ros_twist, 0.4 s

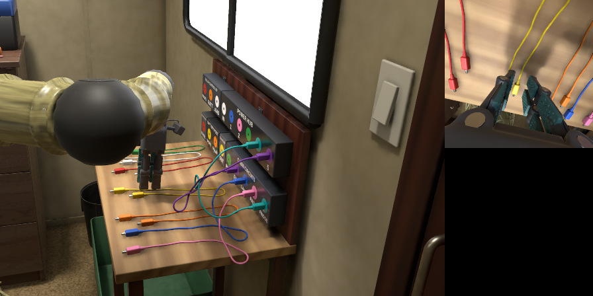R 538 -350 810, -8 3 -100, -39 -92 1, 26. Camera -18 -1250 1366, 60 69 -41, 76 -65 4

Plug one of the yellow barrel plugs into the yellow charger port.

twist: {linear: {x: -0.002, y: -0.001, z: -0.056}, angular: {x: 0.00, y: 0.00, z: -0.02}}
gripper: {position: 0.021}
